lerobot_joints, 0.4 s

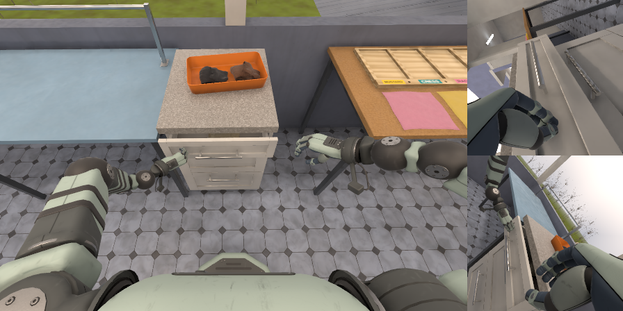R joints 140 82 34 131 27 -5 -93, 421 -202 1000, 18 23 -96, 59 75 29, 22, tips 13 23 104, 17 57 105, 3 57 105, -10 57 102. L joints 72 23 2 57 -70 25 -124, 587 221 764, 87 0 -50, -13 96 -24, 0, tips 12 -37 103, 18 -45 106, 3 -41 105, -10 -39 100. Torso joints 755. Base. Head 0 57. Camera 124 -1 1475, 54 0 -84, 0 -100 0
{"right_j1.pos": 140.2, "right_j2.pos": 82.0, "right_j3.pos": 34.1, "right_j4.pos": 131.3, "right_j5.pos": 27.5, "right_j6.pos": -5.1, "right_j7.pos": -92.6, "right_grip.pos": 27, "right_thumb_x.pos": 12.9, "right_thumb_y.pos": 22.5, "right_thumb_z.pos": 104.1, "right_index_x.pos": 17.5, "right_index_y.pos": 56.8, "right_index_z.pos": 105.0, "right_middle_x.pos": 3.4, "right_middle_y.pos": 56.8, "right_middle_z.pos": 104.8, "right_ring_x.pos": -10.1, "right_ring_y.pos": 57.0, "right_ring_z.pos": 102.1, "left_j1.pos": 71.6, "left_j2.pos": 22.8, "left_j3.pos": 2.0, "left_j4.pos": 57.3, "left_j5.pos": -70.5, "left_j6.pos": 25.4, "left_j7.pos": -124.2, "left_grip.pos": 0, "left_thumb_x.pos": 12.4, "left_thumb_y.pos": -37.3, "left_thumb_z.pos": 102.9, "left_index_x.pos": 17.9, "left_index_y.pos": -44.6, "left_index_z.pos": 105.6, "left_middle_x.pos": 3.2, "left_middle_y.pos": -40.7, "left_middle_z.pos": 104.5, "left_ring_x.pos": -9.7, "left_ring_y.pos": -39.0, "left_ring_z.pos": 100.4, "t1.pos": 755.4, "forward.pos": 0.0, "left.pos": 0.0, "turn_left.pos": 0.0, "pan.pos": 0.0, "tilt.pos": 57.3}

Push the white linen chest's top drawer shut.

{"right_j1.pos": 140.3, "right_j2.pos": 82.1, "right_j3.pos": 34.1, "right_j4.pos": 131.4, "right_j5.pos": 27.5, "right_j6.pos": -5.1, "right_j7.pos": -92.6, "right_grip.pos": 27, "right_thumb_x.pos": 13.0, "right_thumb_y.pos": 22.3, "right_thumb_z.pos": 104.1, "right_index_x.pos": 17.4, "right_index_y.pos": 56.9, "right_index_z.pos": 105.0, "right_middle_x.pos": 3.4, "right_middle_y.pos": 56.9, "right_middle_z.pos": 104.7, "right_ring_x.pos": -10.1, "right_ring_y.pos": 57.0, "right_ring_z.pos": 102.1, "left_j1.pos": 71.7, "left_j2.pos": 22.8, "left_j3.pos": 2.0, "left_j4.pos": 57.2, "left_j5.pos": -70.2, "left_j6.pos": 25.2, "left_j7.pos": -123.9, "left_grip.pos": 1, "left_thumb_x.pos": 11.6, "left_thumb_y.pos": -38.2, "left_thumb_z.pos": 102.9, "left_index_x.pos": 18.3, "left_index_y.pos": -43.1, "left_index_z.pos": 105.4, "left_middle_x.pos": 3.2, "left_middle_y.pos": -41.0, "left_middle_z.pos": 104.7, "left_ring_x.pos": -10.2, "left_ring_y.pos": -42.2, "left_ring_z.pos": 102.2, "t1.pos": 755.4, "forward.pos": 6.4, "left.pos": 0.0, "turn_left.pos": 0.0, "pan.pos": 0.0, "tilt.pos": 57.3}
